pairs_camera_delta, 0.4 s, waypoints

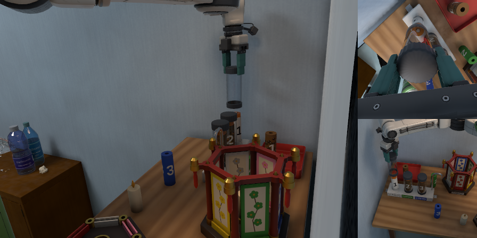R 199 -175 971, 8 94 32, 58 22 -79, 56. Base. Camera 490, -9 -94 -32

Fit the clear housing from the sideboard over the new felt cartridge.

position x=+13 y=+86 z=+29 grip=-10 | base forward=+0 left=+0 turn_left=+0.0
